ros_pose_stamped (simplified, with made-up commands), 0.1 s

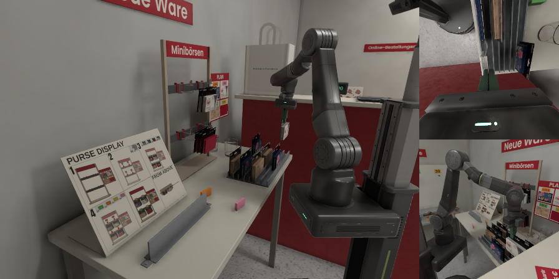R 89 -526 237, 3 -2 -100, 87 -50 4, 1. Base. Camera 534 813 524, -2 -96 -29, -100 2 1
pose: {position: {x: 0.0889, y: -0.5260, z: 0.2371}, orientation: {x: 0.865, y: 0.501, z: 0.009, w: 0.015}}
gripper: {position: 0.0010}
base: {forward: 0.0000, left: 0.0000, turn_left: 0.000}

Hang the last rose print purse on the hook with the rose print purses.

pose: {position: {x: 0.1143, y: -0.5065, z: 0.2635}, orientation: {x: 0.865, y: 0.501, z: 0.016, w: 0.029}}
gripper: {position: 0.0001}
